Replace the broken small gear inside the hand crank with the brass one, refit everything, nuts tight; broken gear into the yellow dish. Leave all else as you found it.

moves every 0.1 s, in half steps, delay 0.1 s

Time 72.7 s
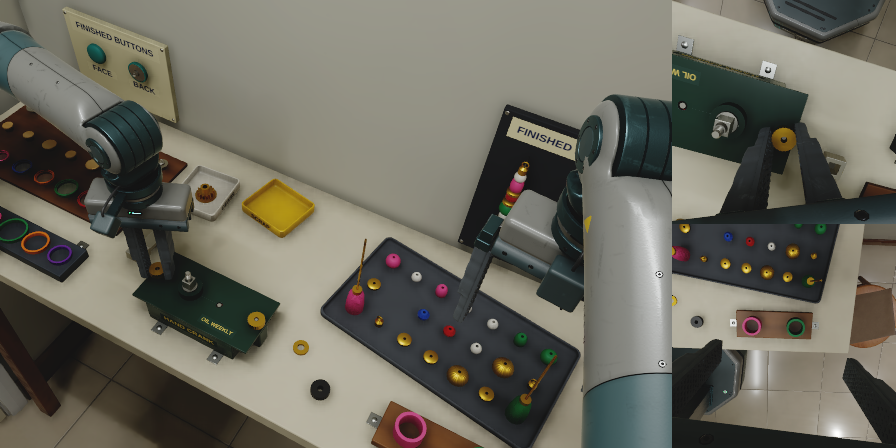C549 R555637325500600500584500445128e538605249 L443695384501600500400500493024e370628429

L497492499498356501500
L497492499498356501500
L497492499500356500500e498460487
L497492499500356500500e498460487
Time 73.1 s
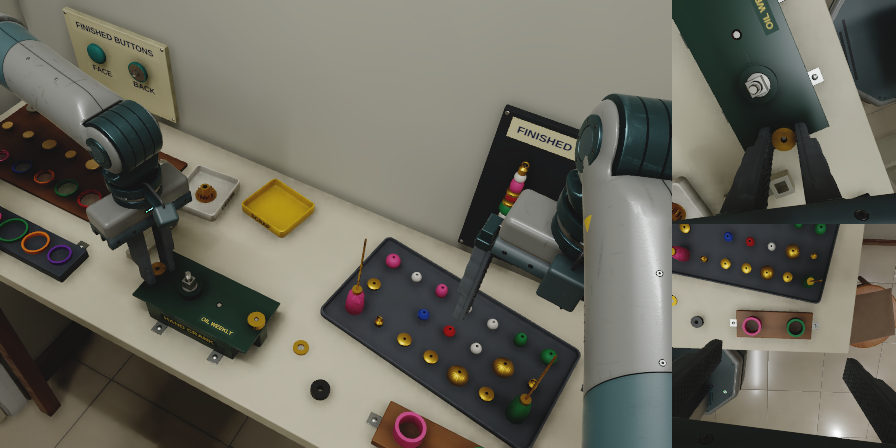C549 R555637325500600500584500445128e538605249 L443695384501600500440500420024e370623428

L497492499498356501500e499456484
L497492499498356501500
L497492499498356501500
L497492499498356501500
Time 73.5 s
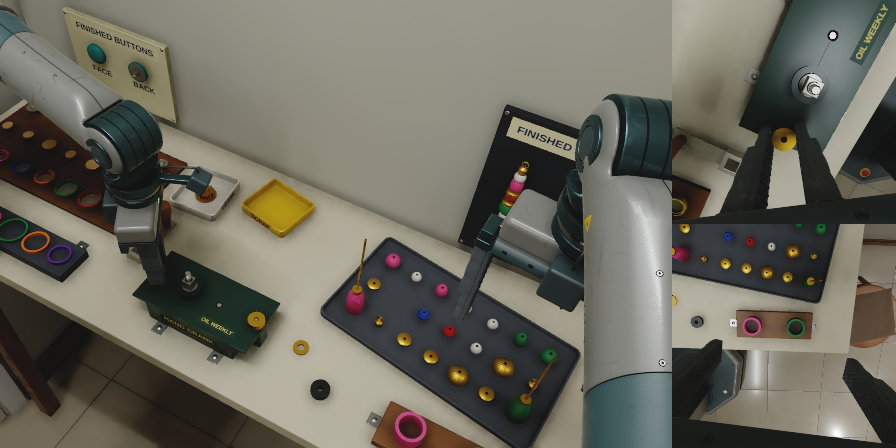C549 R555637325500600500584500445128e538605249 L443695384501600500522500402024e369615425

L497492499498356501500e501458480
L497492499500356500500e501454477
L497492499500356500500e500450476
L497492499500356500500e502452474
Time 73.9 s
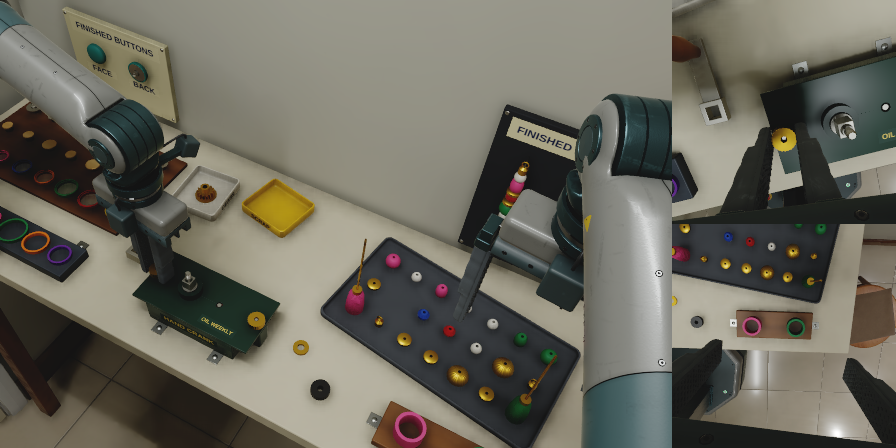C549 R555637325500600500584500445128e538605249 L443695384500600500588500453024e369608422

L497492499500356500500e503450472
L496498498500358500500e505454472
L497500499500366500500
L497500499500404500500
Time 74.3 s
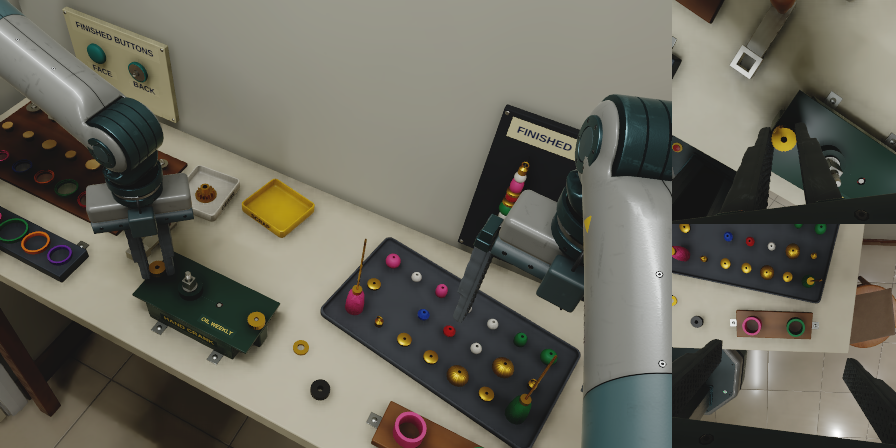C549 R555637325500600500584500445128e538605249 L443694384500600500593500536024e369599417

L497498499
hold
hold
hold
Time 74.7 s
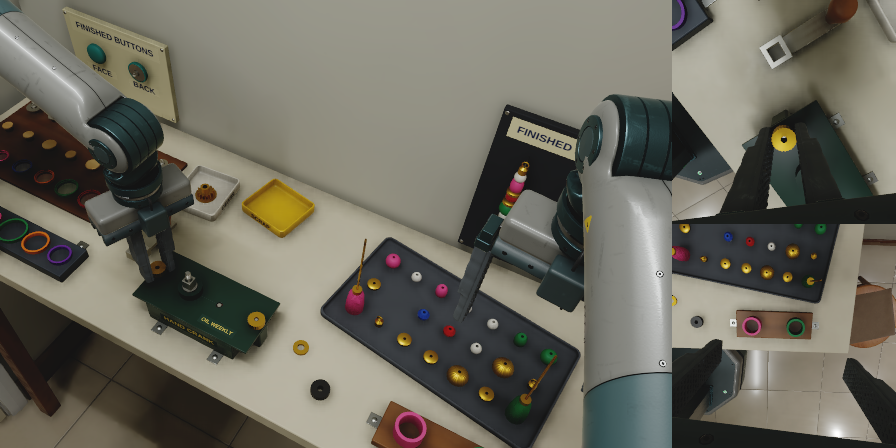C549 R555637325500600500584500445128e538605249 L443694384500600500577500563024e370595415

L497480499
L492464498500508500500
L472460497500548500500e467498508
L443478495500596500500e447522526
L415514492500630500500e434550545
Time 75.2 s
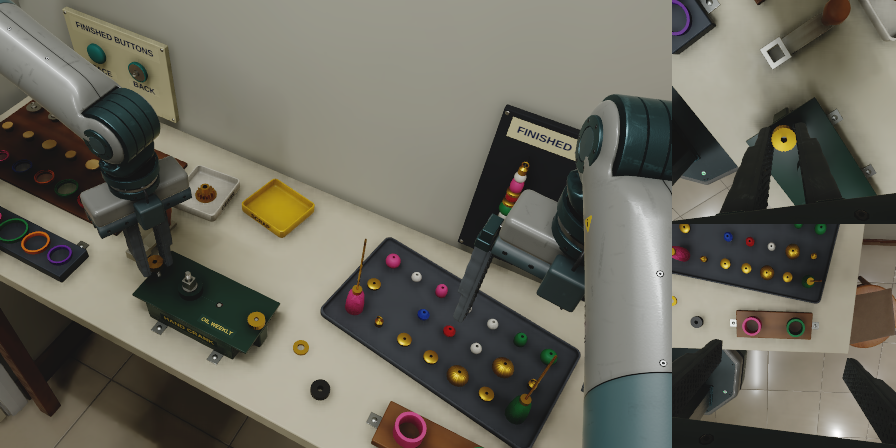C549 R555637325500600500584500445128e538605249 L442690384500600500582500558024e367594414

R496496501 L405546492500642500500e435570554
L420562492500646500500e453578551
L445566494500638500500e476576543
L471564496499598503500
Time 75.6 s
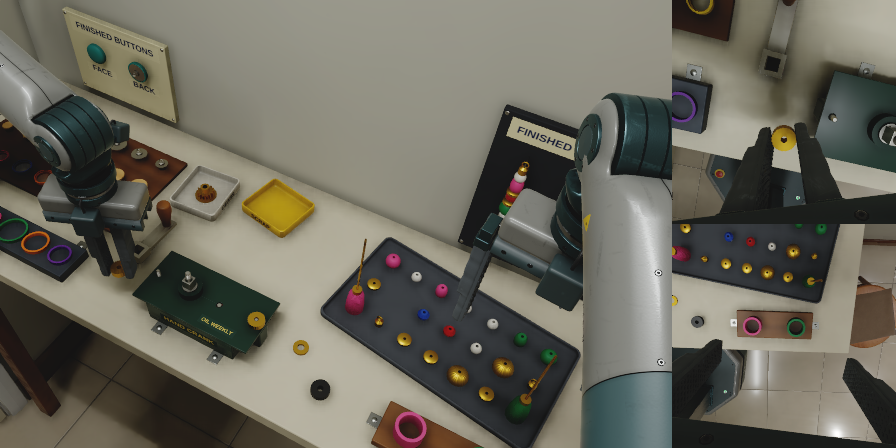C549 R554637325500600500584500445128e538605249 L428695383501600500598499481024e356604422

L488560496
L496544498500516500500
L497526499
L497510499
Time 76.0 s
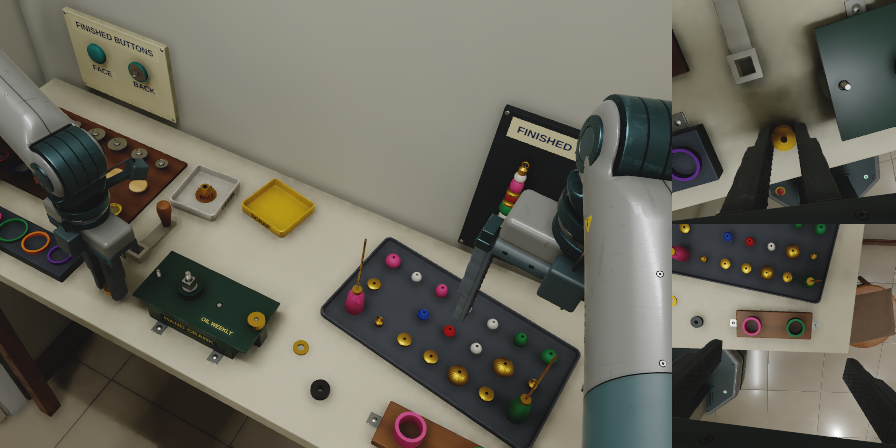C549 R555637325500600500584500445128e538605249 L425705382500600499581500442024e357613427

L497504499500500500518
L497500499
hold
hold
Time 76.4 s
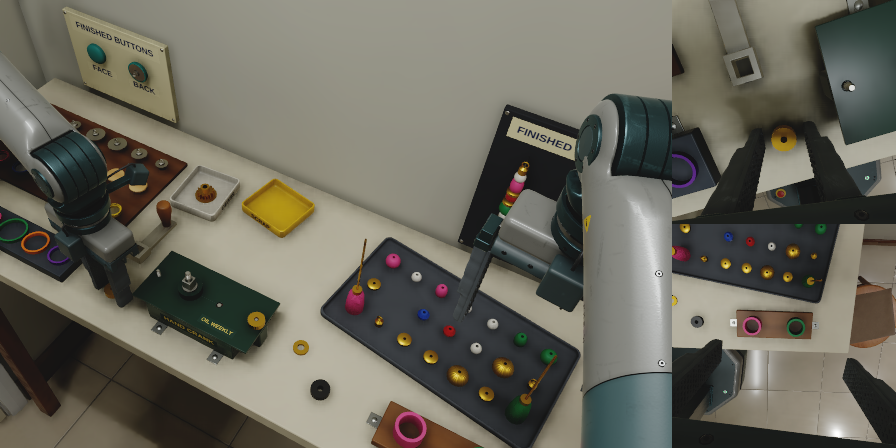C549 R554637325500600500584500445128e538605249 L425707382500600499581499441042e357614427

hold
hold
L497486499
L497472499
L497456499
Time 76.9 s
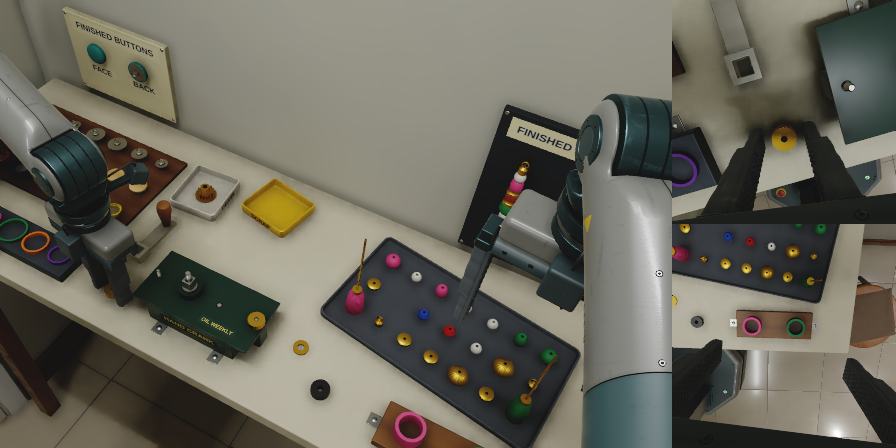C549 R555637325500600500584500445128e538605249 L425706382500600499581500441042e357614427

L499448498500506500500
L505444497500546500500
L511442495500590500500e503494498
L527444489500624500500e522506500
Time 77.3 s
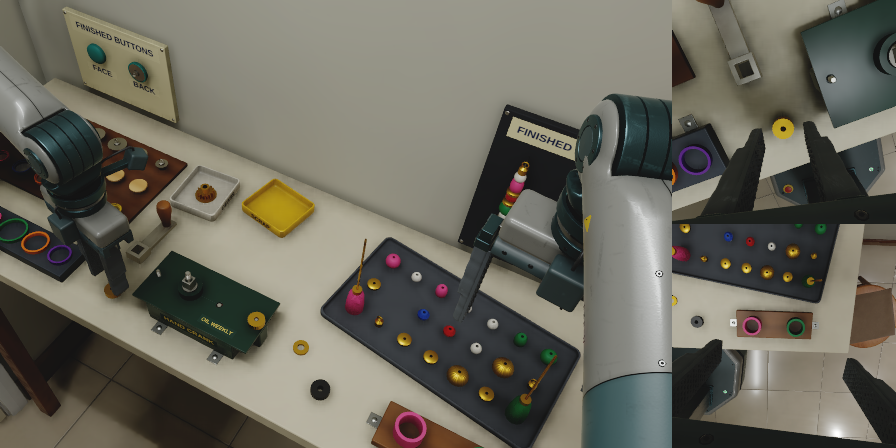C549 R554637325500600500584500445128e538605249 L425697382500600500572500430042e355610426

L543444485502638499500e539508497
L559446480502642499500e560514496
L568450478500644500500e570516493
L574458477500646500500e580526494
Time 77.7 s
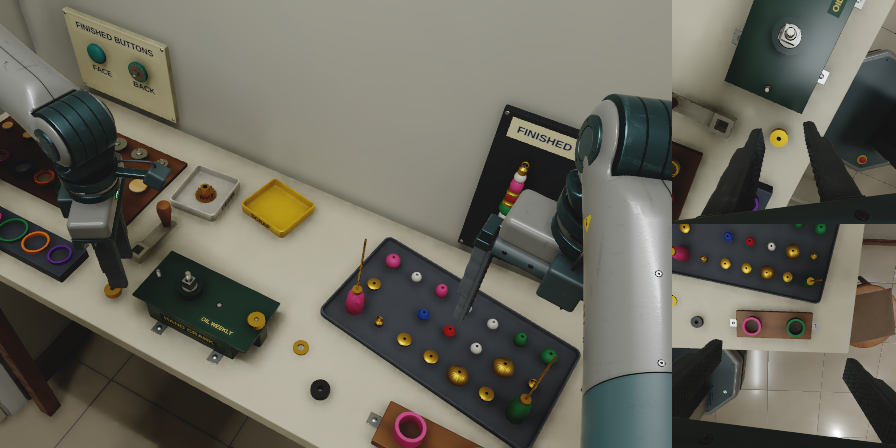C549 R555637325500600500584500445128e538605249 L433688380500600500499500400042e360611425

L577466474500646500500e585528491
L579470473501646497500e586532488
L577474474501644497500e585532483
L577480474501642497500e586536481
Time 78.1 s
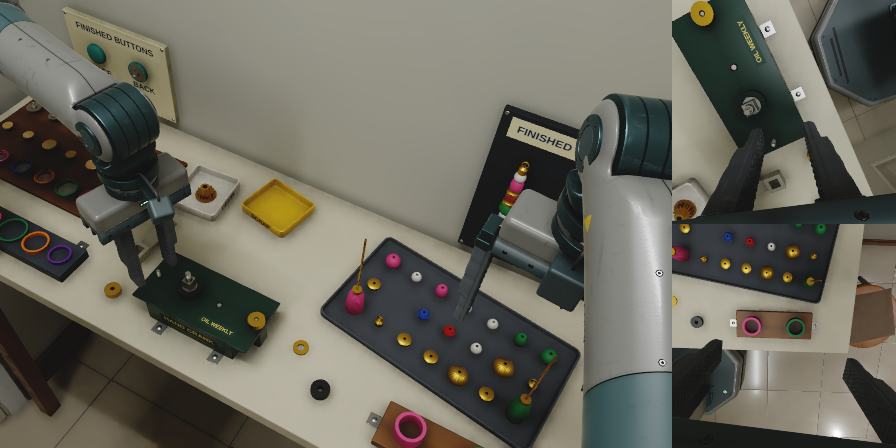C549 R555637325500600500584500445128e538605249 L447682375500600500423500437042e375615423

L577484474502640499500e585534476
L579488473502640499500e586538473
L579490473501640497500e585538469
L579496473499638498500e581538467
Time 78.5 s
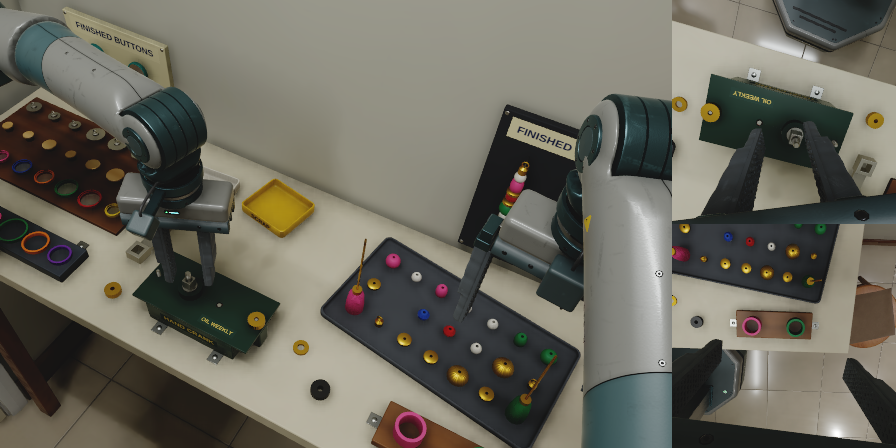C549 R555637325500600500584500445128e538605249 L461679371500600500401500516042e389621419

L577502474499636498500e577538464
L575512476501634497500e574538462
L569524477501634497500e567542464
L561532480501634497500
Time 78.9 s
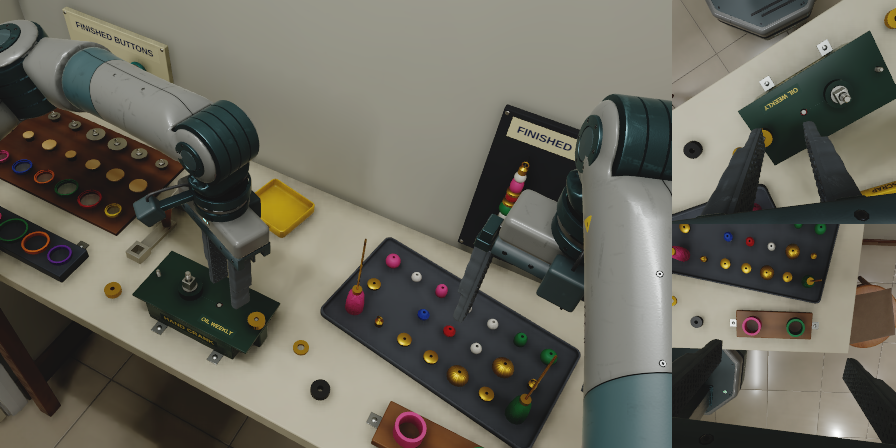C549 R555637325500600500584500445128e538605249 L475680367499600499444500583042e403627413

L540534485501636497500
L520530491501630497500
L505518497501594497500
hold
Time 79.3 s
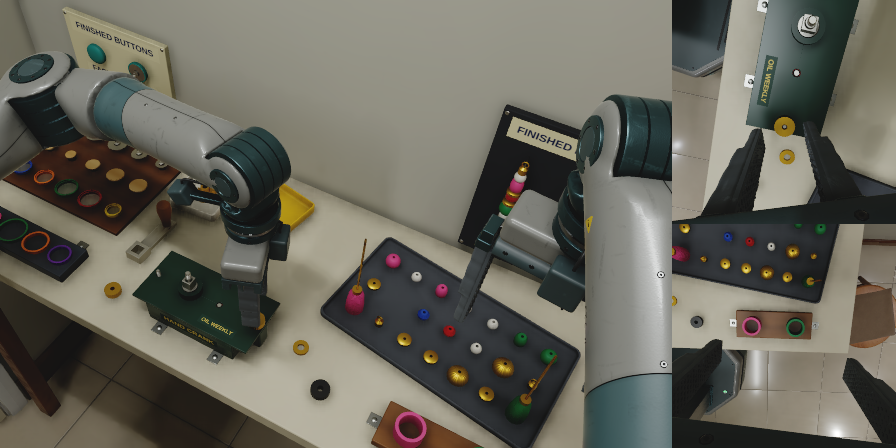C549 R555637325500600500584500445128e538605249 L482686364500600499519501598042e411635409

L497500499
hold
L497500499500500500500
hold
L497500499
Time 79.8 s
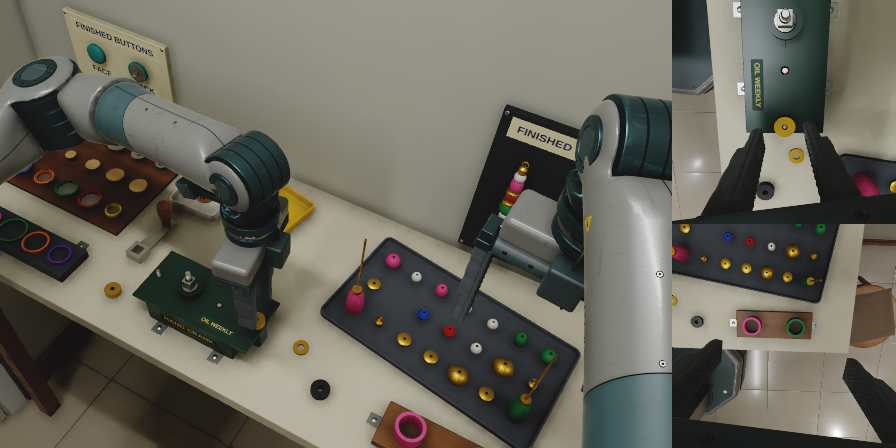C549 R555637325500600500584500445128e538605249 L482687364500600500531500595042e412637409

L497514499500504500500
L497530499500508500500e499512503
L497544499e501524504
L498544501
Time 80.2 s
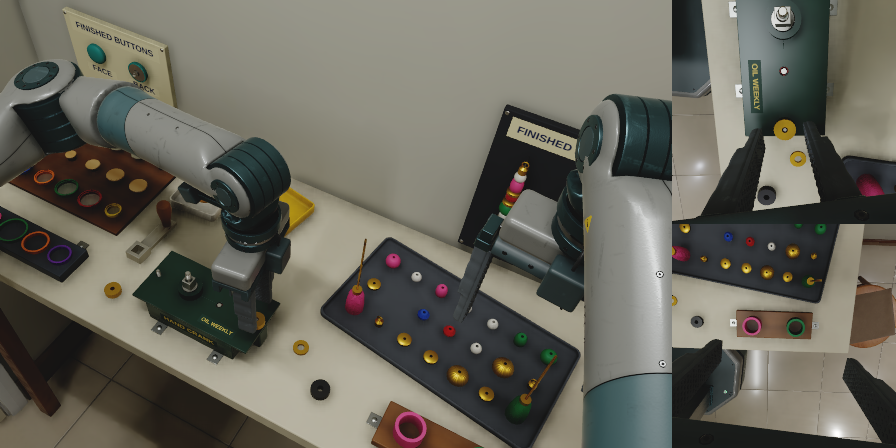C549 R555637325500600500584500445128e538605249 L482690364500600499534501594042e412638409

L497534499
L497518499
hold
hold
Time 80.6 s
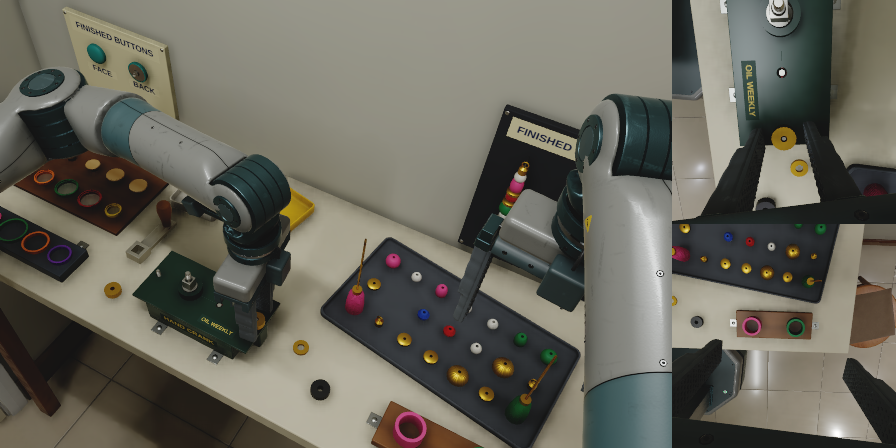C549 R555637325500600500584500445128e538605249 L482696364500600499535501594042e411641410

hold
L497498499500500500460
L497498499500500500460
L497498499500500500463
hold
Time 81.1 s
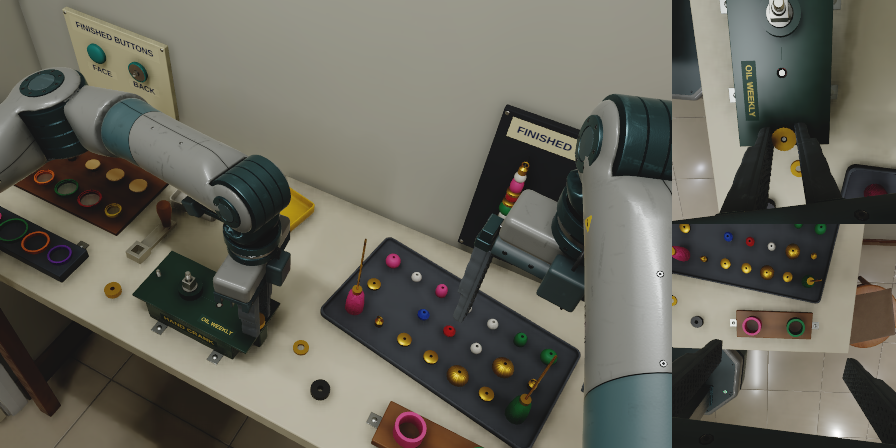C549 R555637325500600500584500445128e538605249 L482696364500600499535501594024e411642410

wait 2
L497498499502454499500e496466498
L497498499502408499500e493454497
L497498499500370500500
L497498499500360500500e497470495
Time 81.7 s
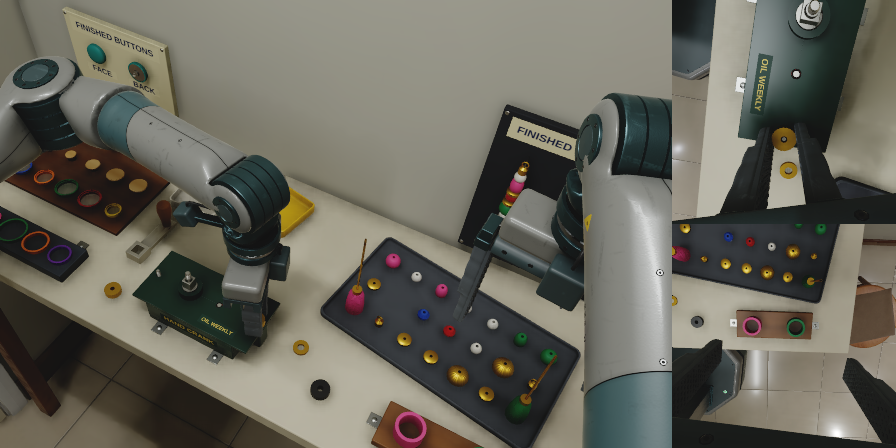C549 R555637325500600500584500445128e538605249 L482696364500600500514500599024e411638410

L497498499500360500500
L497498499500360500500
L497498499500360500500
L497498499500358500500e499478496
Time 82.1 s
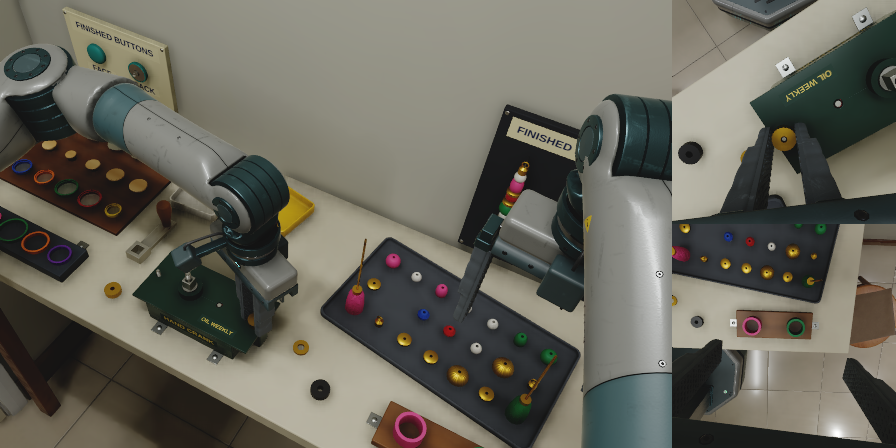C549 R555637325500600500584500445128e538605249 L482696364500600500436500577024e410633410

L497498499500360500500
L497498499500364500500
L497498499500368500500
L497498499500366500500
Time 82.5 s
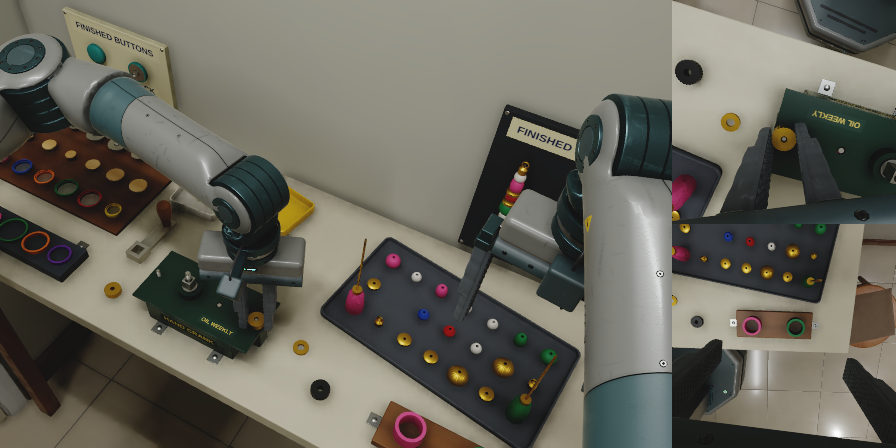C549 R555637325500600500584500445128e538605249 L482696364500600500400500494024e409629409

L497498499500362500500
L497498499500360500500
L497498499500358500500e499474491
L497498499500356500500
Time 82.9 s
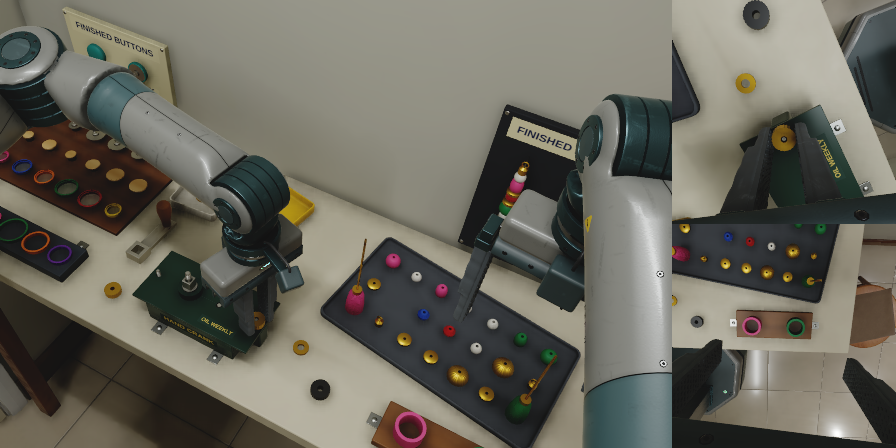C549 R555637325500600500584500445128e538605249 L482696364500600500436500423024e409626408

L497498499500354500500
L497498499500352500500e498466487
L497498499500352500500
L497498499500352500500e498458482
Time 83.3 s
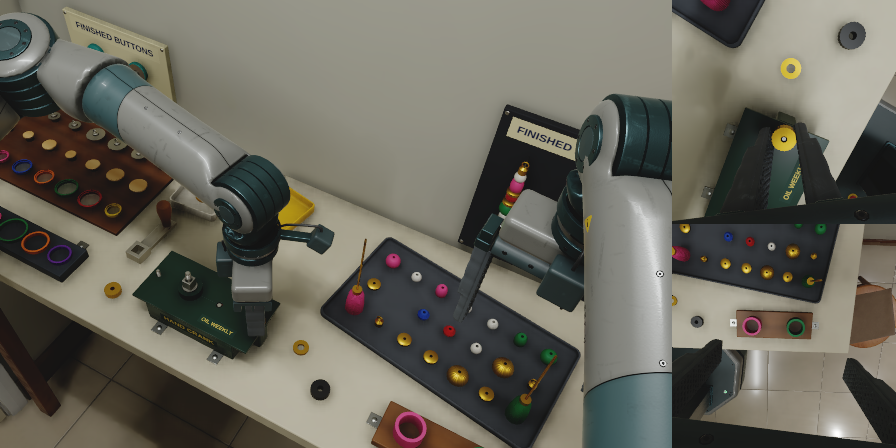C549 R555637325500600500584500445128e538605249 L482696364500600500518500402024e408620407

L497498499500352500500
L497498499500352500500
L497498499500352500500e499458477
L497498499500352500500
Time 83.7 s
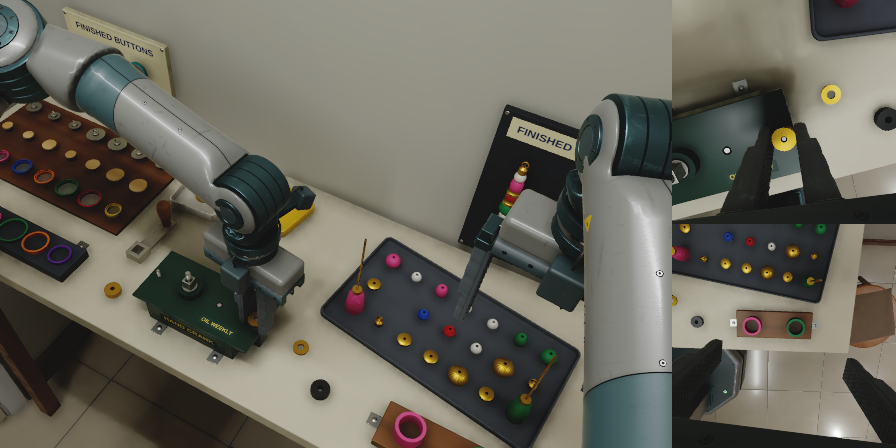C549 R555637325500600500584500445128e538605249 L482696364500600500582500443024e408613404

L497498499500352500500e500450468
L497498499500352500500e501440458
L497498499500364500500
L497498499500406500500
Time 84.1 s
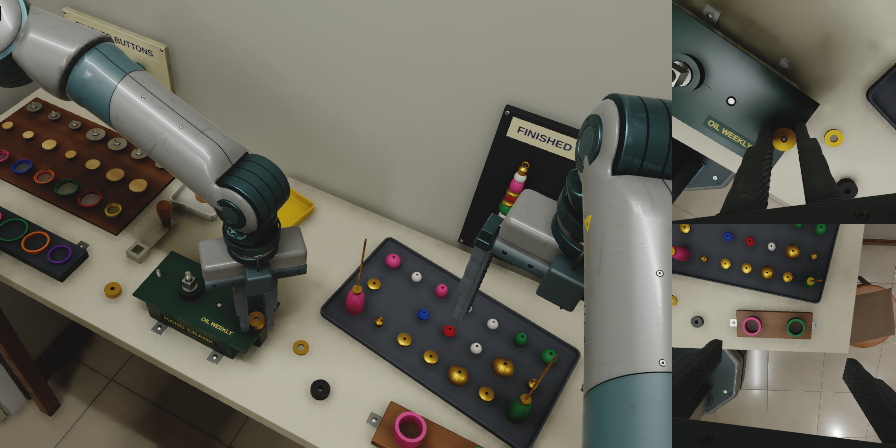C549 R554637325500600500584500445128e538605249 L482696364500600499593500537024e407604399

hold
L497498499500486500500
hold
hold
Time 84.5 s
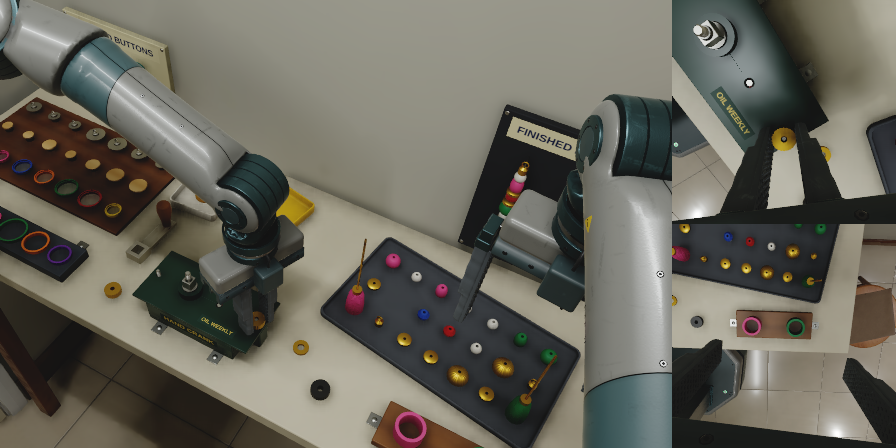C549 R555637325500600500584500445128e538605249 L482696364500600499577500563024e407599395

L497498499500548500510e504518509
L497498499500596500509
L497498499500634500500
L498498501502642499500e504552534
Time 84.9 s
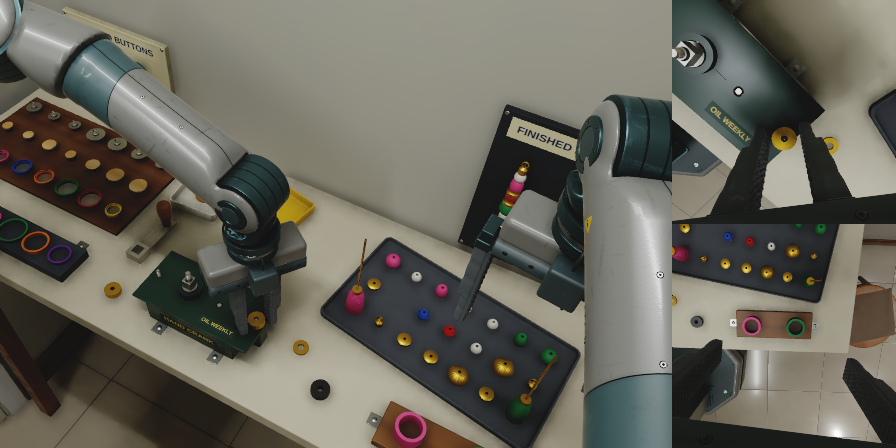C549 R555637325500600500584500445128e538605249 L482696364500600499594500535033e407601396

L497498499502644499500
L497498499502644499500
L496498498500644500500e507550524
L497498499500644500500
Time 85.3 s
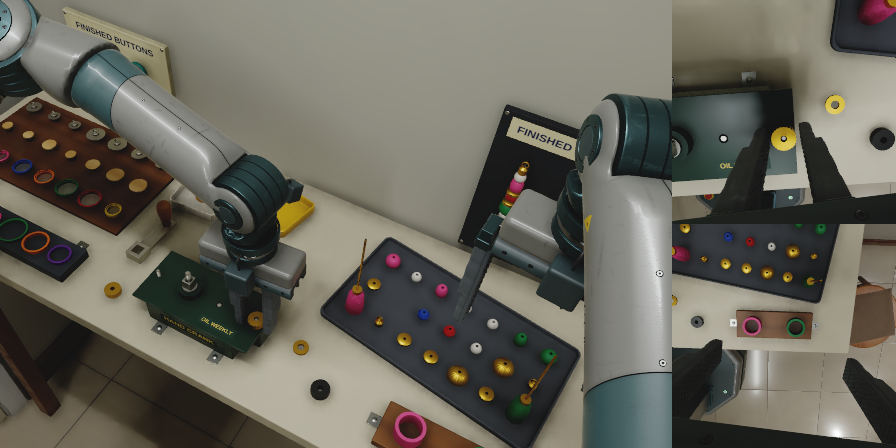C549 R555637325500600500584500445128e538605249 L482695364500600500587500452033e407610402

L497498499500644500500e507544517
L497500499500646500500
L497498499502646499500e508540512
L497498499502644499500
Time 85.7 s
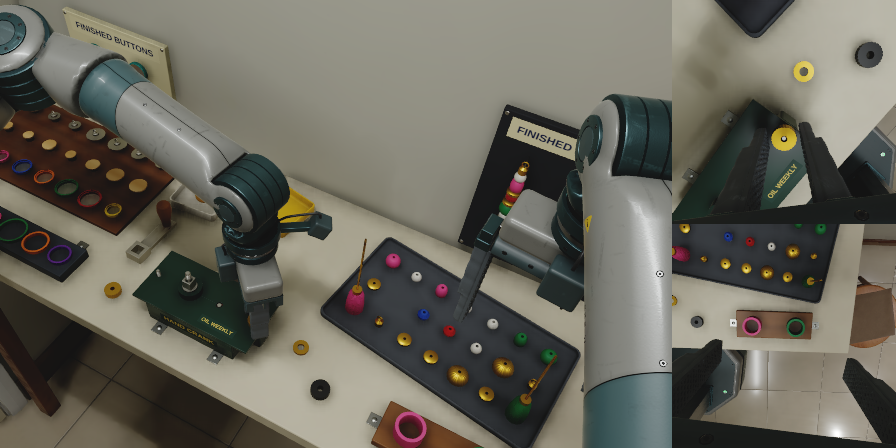C549 R555637325500600500584500445128e538605249 L482695364500600499520499402033e408617406

L497498499502644499500e507534507
L497500499500644500500
L497498499500644500500
L497498499500644500500e506530506
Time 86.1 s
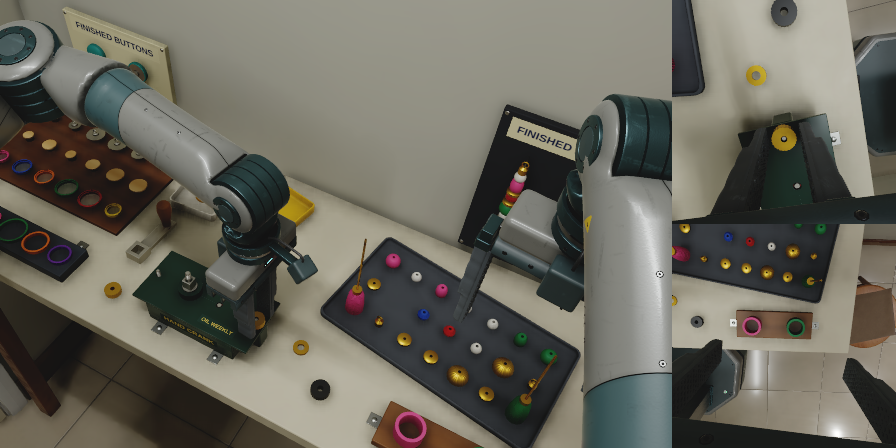C549 R555637325500600500584500445128e538605249 L482695365500600500438500421033e408624408

L497498499502644499500
L497498499502644499500
L496498498502646499500
L497498499500646500500e507528503
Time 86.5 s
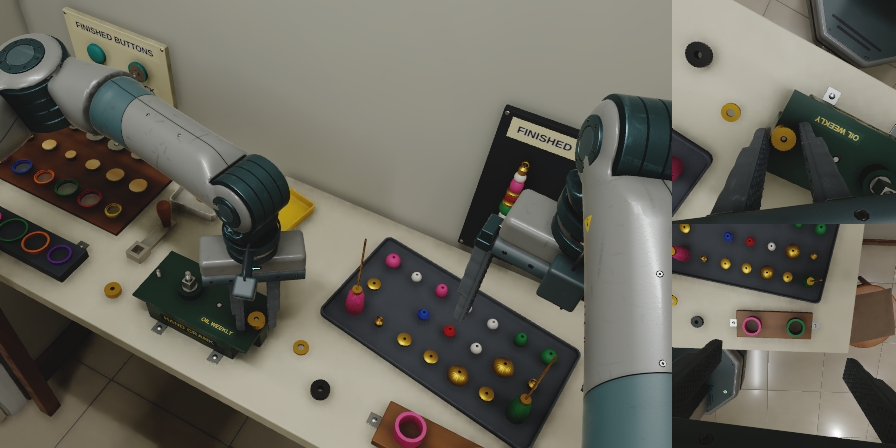C549 R555637325500600500584500445128e538605249 L482695365500600500400500496033e409629409

L497500499500644500500
L497498499500644500500
L497498499500644500500e506524501
L497498499500638500500
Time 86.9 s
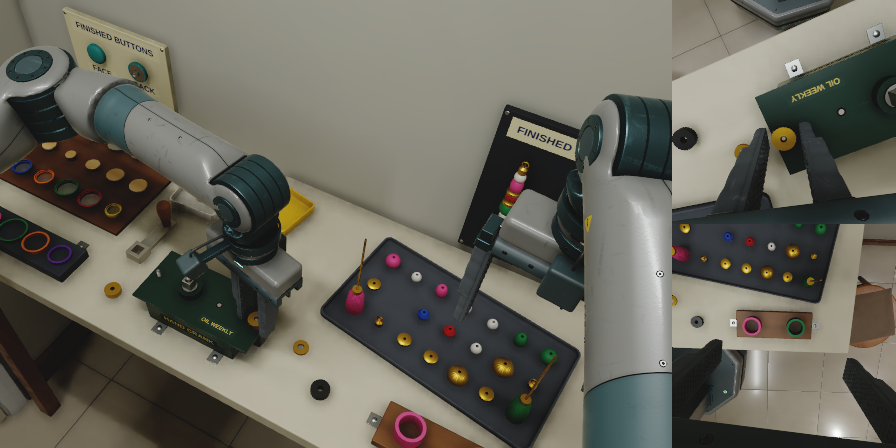C549 R555637325500600500584500445128e538605249 L482696364500600500432500573033e410634410

L499498498499596498500
L497500499499550498500
hold
hold
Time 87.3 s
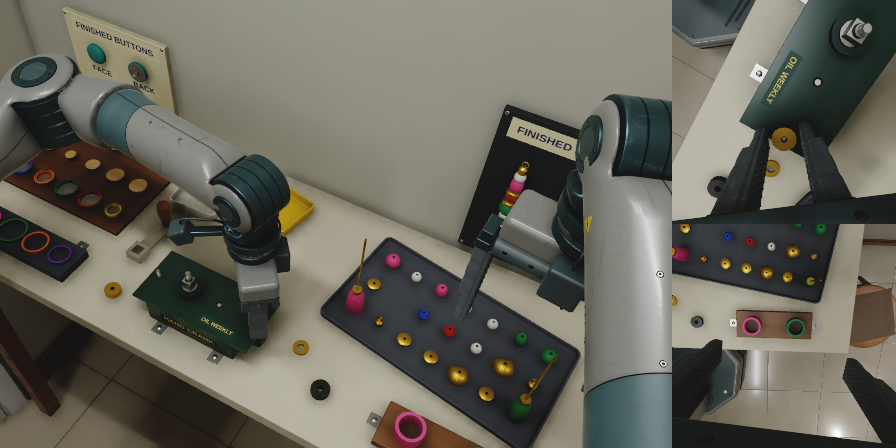C549 R555637325500600500584500445128e538605249 L482696365500600499479501598033e410637410

hold
L497498499500452500467
L497498499500404500500e502484496
L497496499501366502500
